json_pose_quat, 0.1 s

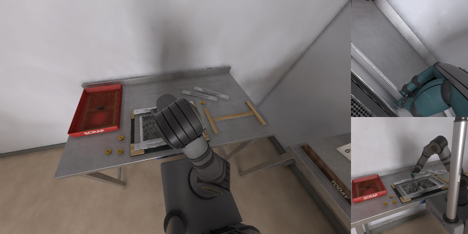R 521 117 46, 16 -2 -99, 99 -1 16, 0, tips 13 34 103, 20 43 106, 5 44 105. Base. Head -12 54. Camera 11 145 629, 57 -12 -81, -20 -98 0
{"arm": {"position": [0.521, 0.117, 0.046], "rotation": [0.063, 0.710, 0.699, 0.050], "gripper": 0.000, "thumb": [0.013, 0.034, 0.103], "index": [0.020, 0.043, 0.106], "middle": [0.005, 0.044, 0.105]}, "base": [0.000, 0.000, 0.000], "head": [-0.202, 0.950]}

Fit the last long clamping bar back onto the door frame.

{"arm": {"position": [0.520, 0.117, 0.043], "thumb": [0.019, 0.070, 0.078], "index": [0.013, 0.020, 0.092], "middle": [0.003, 0.024, 0.091]}, "head": [-0.203, 0.949]}
